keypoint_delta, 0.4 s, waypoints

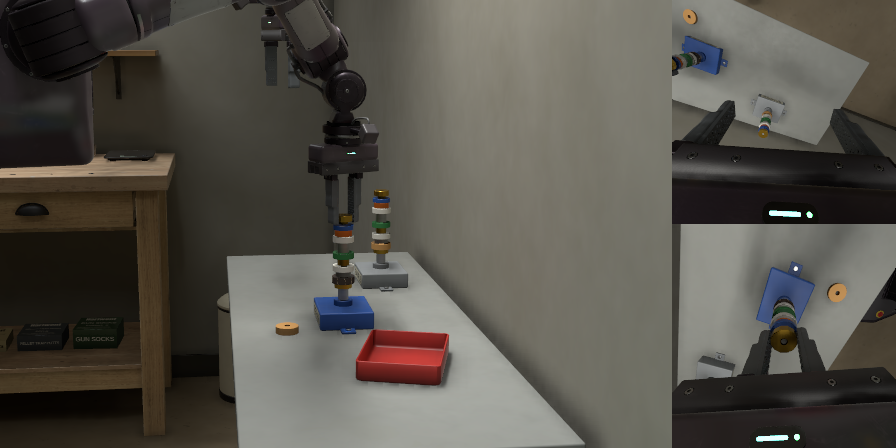R 13 284 1623, 0 100 0, -85 0 -53, 29. L -100 70 1874, 0 100 0, -40 0 92, 110. Base. Camera 467, 0 18 98, 100 0 0

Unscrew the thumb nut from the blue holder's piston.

R500497500462500494539500505 L500500499500499501500500501 B500500500
